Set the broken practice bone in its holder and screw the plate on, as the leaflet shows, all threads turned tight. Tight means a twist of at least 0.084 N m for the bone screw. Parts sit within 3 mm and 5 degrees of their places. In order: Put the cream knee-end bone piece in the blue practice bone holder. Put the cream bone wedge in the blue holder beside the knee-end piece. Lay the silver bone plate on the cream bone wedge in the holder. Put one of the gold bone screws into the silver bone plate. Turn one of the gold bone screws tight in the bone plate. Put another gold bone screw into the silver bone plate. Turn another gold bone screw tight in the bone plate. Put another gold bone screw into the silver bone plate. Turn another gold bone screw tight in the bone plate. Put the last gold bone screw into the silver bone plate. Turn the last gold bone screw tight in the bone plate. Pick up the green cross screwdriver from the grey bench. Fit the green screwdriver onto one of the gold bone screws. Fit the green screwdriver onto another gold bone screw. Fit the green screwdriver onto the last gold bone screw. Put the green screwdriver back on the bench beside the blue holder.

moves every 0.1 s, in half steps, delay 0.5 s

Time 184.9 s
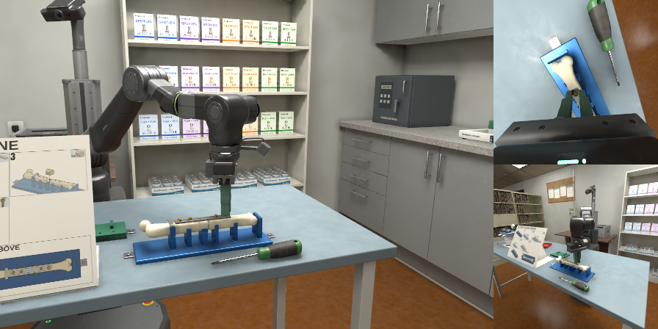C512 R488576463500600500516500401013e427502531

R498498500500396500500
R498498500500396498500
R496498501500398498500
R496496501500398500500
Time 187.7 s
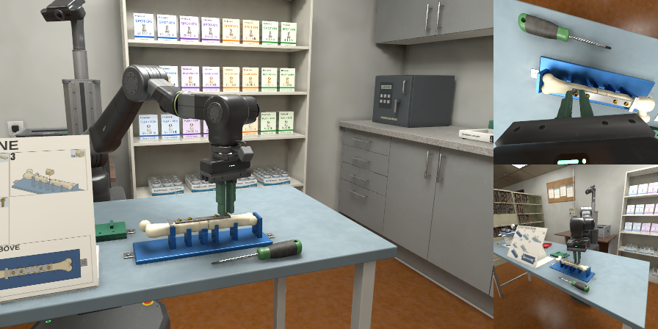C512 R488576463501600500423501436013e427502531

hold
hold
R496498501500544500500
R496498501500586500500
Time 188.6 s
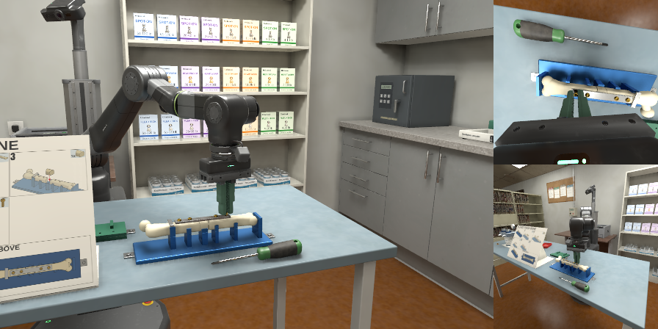C512 R488576463500600500411500455008e427503531

R498498500500602500500
R496498501500602500500
R496498501500604500500
R496498501500604500500
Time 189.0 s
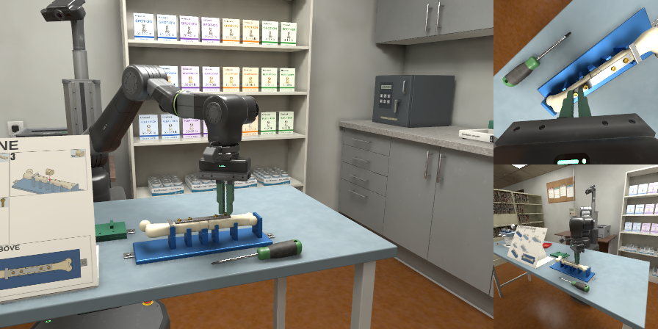C512 R488576463500600500408500540008e427502531

R496498501500602500500
R496498501500602500500
R496498501502604500500
R498498500502604500500
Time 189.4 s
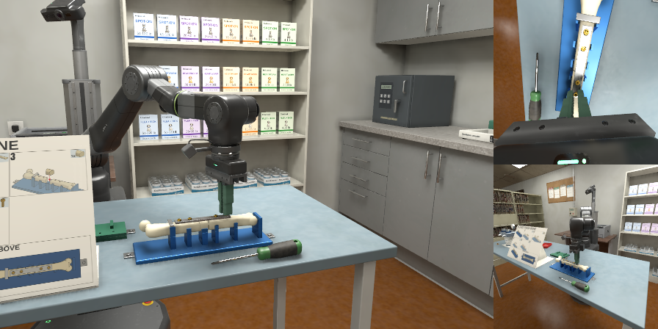C512 R488576463500600500454500589008e427502531

R498498500500602500500
R496498501500602500500
R496498501500602500500
R496498501500604500500
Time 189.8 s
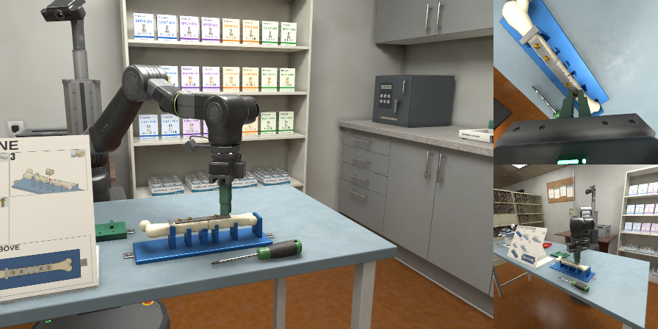C512 R488576463500600500539500592008e427502531

R496498501500604500500
R498498500500602500500
R496500501500602500500
R496500501500604500500
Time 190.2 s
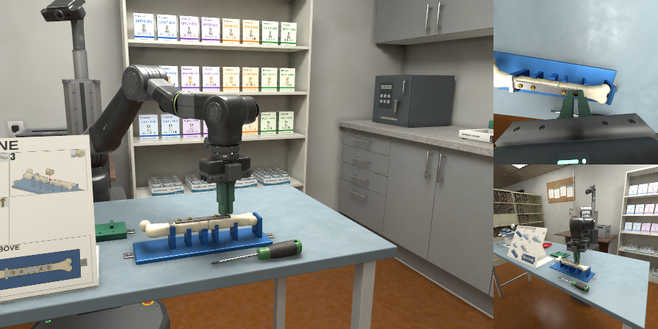C512 R488576463501600500588499547008e427502531

R496500501500604500500
R496500501502602500500
R496500501500602500500
R496500501500604500500
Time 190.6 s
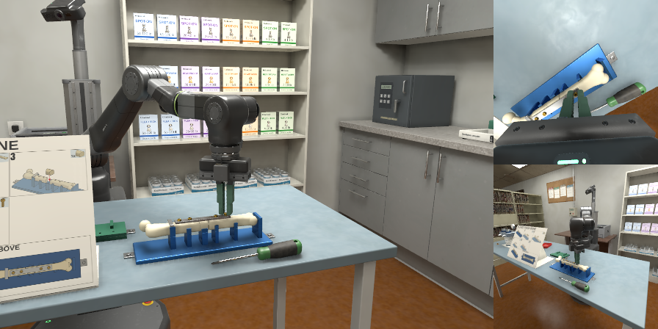C512 R488576463500600500596500471008e427502531

R496500501500604500500
R496500501500602500500
R496500501500596502510
R496498501500560502505
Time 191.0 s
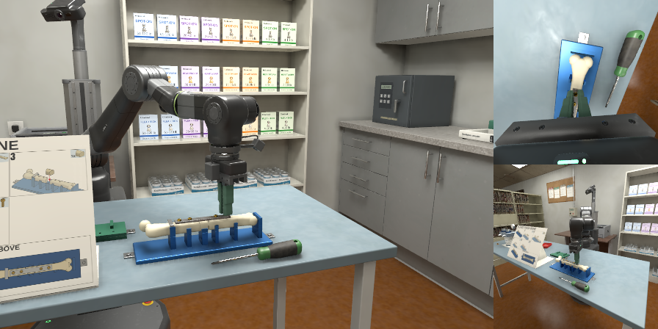C512 R488576463501600501548500412008e427502531

R496498501500520500500
hold
hold
R498498502
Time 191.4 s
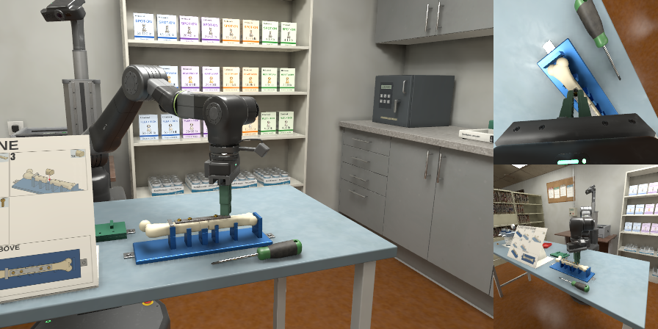C512 R488576463500600500464500407008e427503531

R500498502500500500500
R498498502
hold
hold
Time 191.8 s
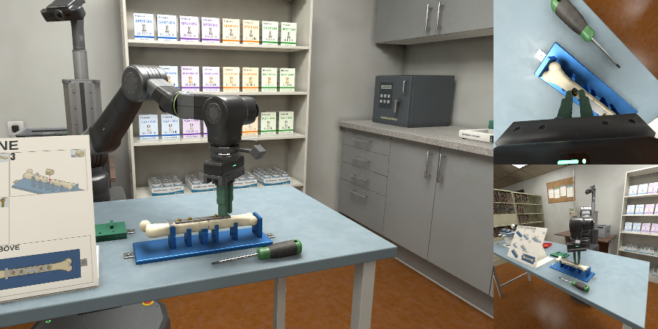C512 R487576462500600500456500410013e427502531

hold
R498498500500456500500
R498498500500414500500
R498498500500398500500
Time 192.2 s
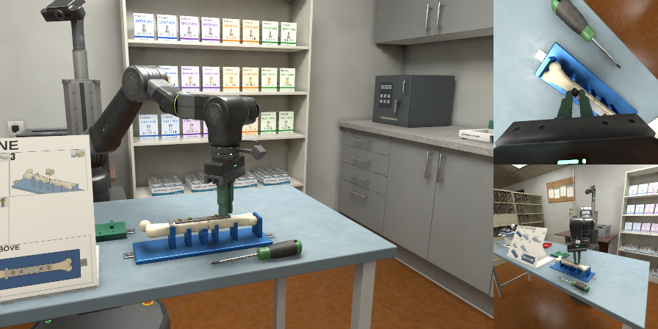C512 R488576463500600500456500410013e427502531

R498498502500396498500
R498498502500398498500
R496496501500398500500
R496498501500396500500
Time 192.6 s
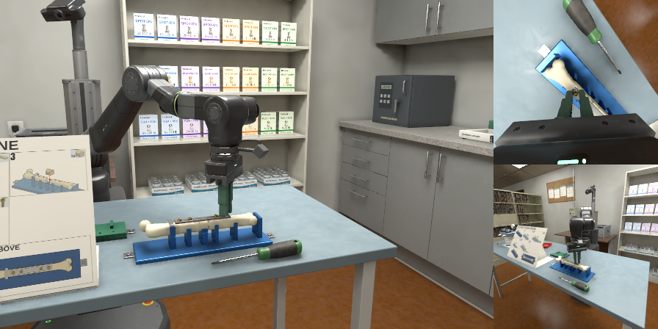C512 R488576463500600500477500403013e427503531

R498498500500396498500
R498498500500398498500
R496498501500398500500
R497498503498398500500
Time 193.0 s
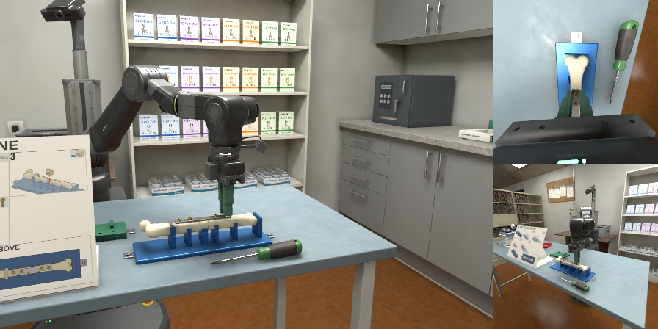C512 R488576463500600500560500420013e427503531

R498498502498396500500
R498498502500396500500
R498498500500398500500
R496498501500398500500
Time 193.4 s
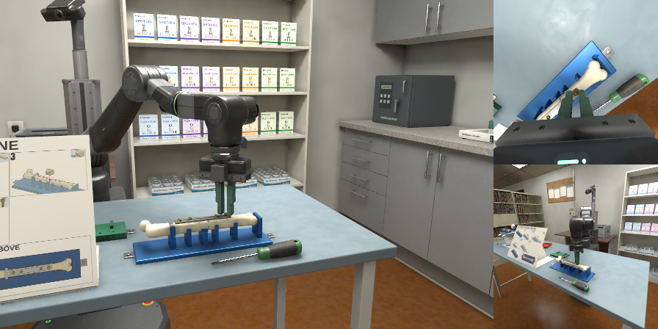C512 R488576463500600501599500486013e427503531

R496498501500396500500
R498498500500396500500
R498498500500398498500
R498498502500398498500
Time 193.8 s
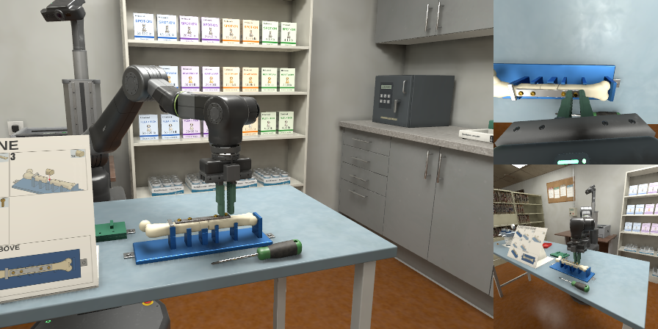C512 R488576463500600500580500560013e427503531

R496496501500398500500
R498498500500398500500
R498498500500396500500
R498498502498396498500
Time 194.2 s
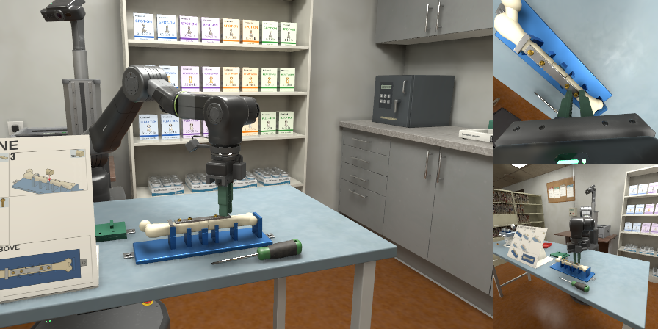C512 R488576463500600500524500597013e427503531

R498498502498398498500
R496498501500398500500
R496498501500396500500
R498498500500396500500
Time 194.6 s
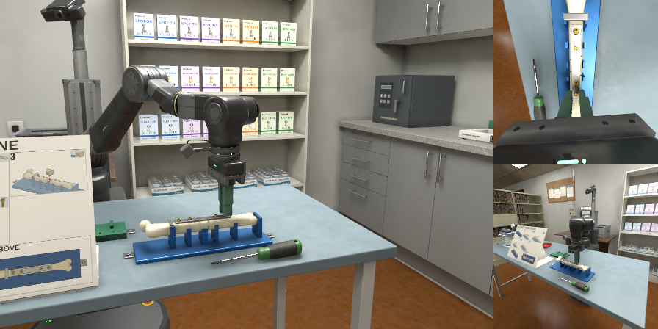C512 R488576463500600501441499581013e427503531

R498496502500398498500
R498498500500398498500
R496498501500404500500
R496498501500440500500
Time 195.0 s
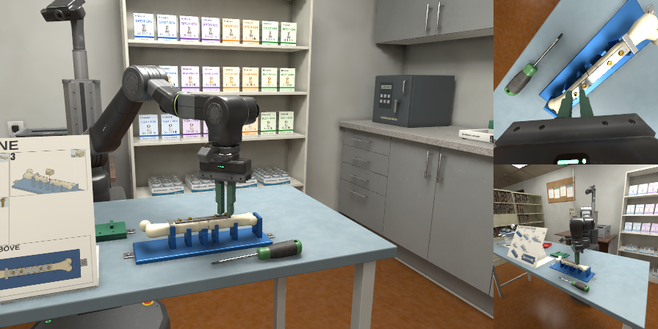C512 R488576463500600500401500516013e427503531

R498498502
hold
R498498500500500500487
hold
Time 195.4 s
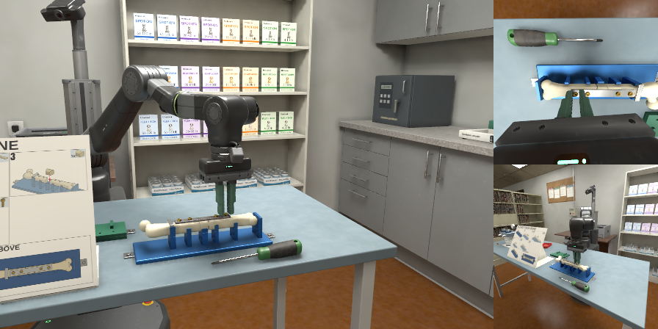C512 R488576463500600501417500444013e427503531

hold
hold
hold
hold
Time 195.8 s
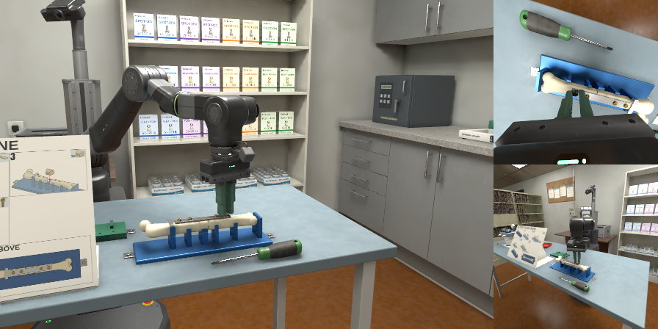C512 R488576463500600501423500436013e427503531

hold
hold
R497498503500544500500
R497498503500586500500
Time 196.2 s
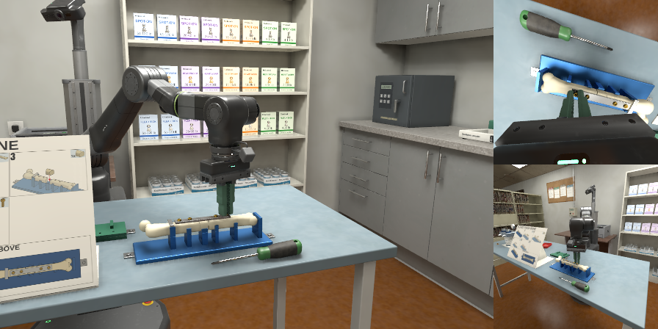C512 R488576463500600501423500436008e427503531

R496498501500600500500
R496498501500602500500
R496498501500604500500
R496498501500604502500
R497498503500602502500
R498498502500602500500
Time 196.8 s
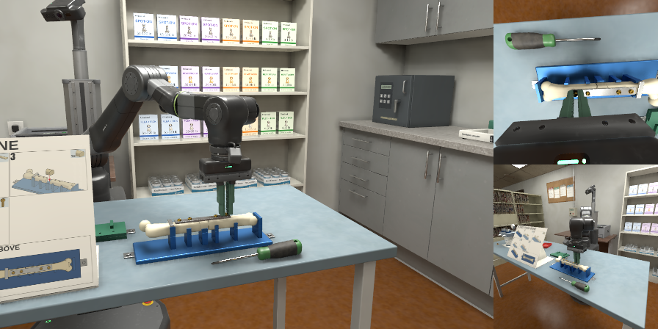C512 R488576463500600500402501482008e427502531

R498498502500604500500
R496498501502604500500
R496498501500602500500
R496498501500602500500
